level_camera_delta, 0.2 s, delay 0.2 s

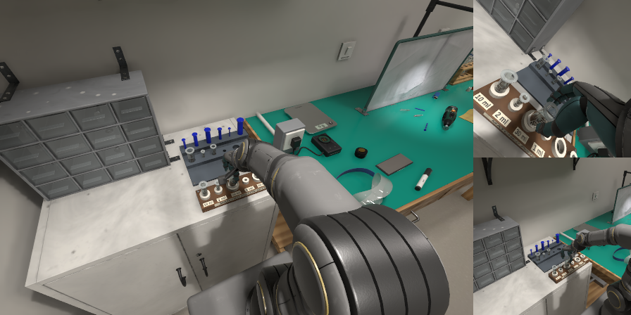R -14 519 431, -1 100 3, -40 -3 92, 41, tips 13 13 105, 21 66 106, 6 66 106. Base. Head -24 46. Camera 603, 0 72 70, 100 0 0

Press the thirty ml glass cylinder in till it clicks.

R500478500500500500504t500499500i499502500m500501500
